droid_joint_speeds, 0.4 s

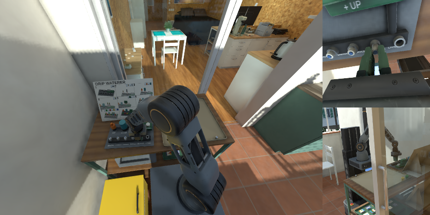R joints -40 25 118 0 36 43, 366 253 59, 1 0 -100, -5 -100 0, 12. Torso joints 486. Base. Head -7 47. Camera 19 157 693, 68 -8 -73, -12 -99 0

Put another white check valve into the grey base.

[0.00, 0.05, -0.01, 0.00, -0.04, 0.00, 1.00, 0.000, 0.000, 0.000, 0.000, 0.00, 0.00]
